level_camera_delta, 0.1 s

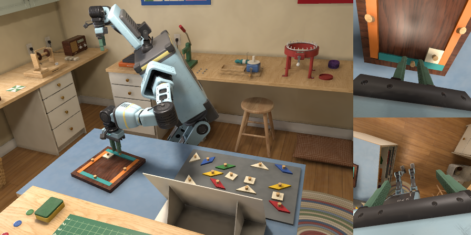R -505 524 1953, 0 100 0, -11 0 99, 110. L -382 901 1345, 0 100 0, -83 0 55, 26. Base. Camera 971, -4 48 88, 100 8 0

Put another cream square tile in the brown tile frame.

R500500500 L550501478500506500500 B500500500
